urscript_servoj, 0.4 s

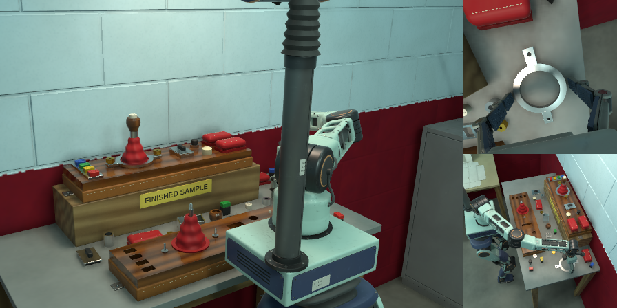R joints 65 88 74 55 -79 78 -13, 537 -419 11, 0 0 -100, 1 -100 0, 127. Torso joints 398. Base. Camera -784 778 751, 77 -55 -32, -57 -82 3
servoj([1.1428, 1.5340, 1.2870, 0.9544, -1.3720, 1.3650, -0.2266])
rq_move(20)
set_torso([0.398])
set_base([0.000, 0.000, 0.0000])

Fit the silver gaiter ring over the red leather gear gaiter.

rq_move(55)
